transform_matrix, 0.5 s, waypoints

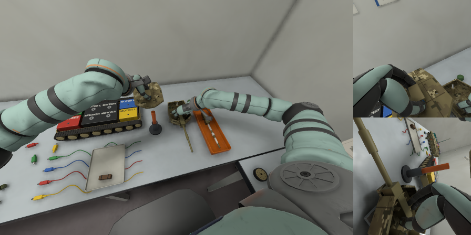R 509 -223 840, 43 -5 -90, 14 99 1, 25, tips 12 20 104, 17 58 106, 4 58 106. L 522 -77 1012, 3 -46 -89, -99 9 -8, 32, tips 13 -17 104, 17 -62 105, 3 -62 105. Base. Head -22 43. Camera 157 -33 1322, 55 -27 -79, -37 -93 6
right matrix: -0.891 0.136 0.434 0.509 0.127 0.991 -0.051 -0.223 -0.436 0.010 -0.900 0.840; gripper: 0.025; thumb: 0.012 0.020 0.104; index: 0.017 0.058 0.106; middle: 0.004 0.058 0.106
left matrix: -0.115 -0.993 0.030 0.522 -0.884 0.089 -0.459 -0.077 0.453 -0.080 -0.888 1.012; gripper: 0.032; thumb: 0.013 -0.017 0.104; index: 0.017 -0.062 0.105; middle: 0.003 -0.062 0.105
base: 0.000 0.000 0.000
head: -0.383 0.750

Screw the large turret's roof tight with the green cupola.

right matrix: -0.787 0.477 0.391 0.543 0.498 0.866 -0.054 -0.258 -0.364 0.152 -0.919 0.897; gripper: 0.046; thumb: 0.013 0.010 0.104; index: 0.017 0.069 0.106; middle: 0.004 0.068 0.106
left matrix: -0.116 -0.993 0.031 0.521 -0.884 0.089 -0.459 -0.096 0.453 -0.081 -0.888 1.017; gripper: 0.018; thumb: 0.014 -0.040 0.097; index: 0.017 -0.047 0.102; middle: 0.004 -0.054 0.103
